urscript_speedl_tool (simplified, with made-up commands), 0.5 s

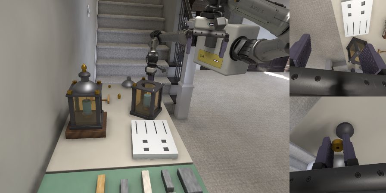R 79 498 1348, 0 100 0, -35 0 -94, 21. L 207 121 625, 0 100 0, -97 0 26, 94. Base. Camera 603, 3 43 90, 100 -7 0

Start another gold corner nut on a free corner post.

right: speedl(in_tool([0.082, 0.217, -0.119, 0.00, 0.00, -1.60]), a=5)
right: rq_move(221)
left: speedl(in_tool([0.000, 0.000, 0.000, 0.00, 0.00, 0.00]), a=5)
left: rq_move(0)
set_base([0.000, 0.000, 0.000])
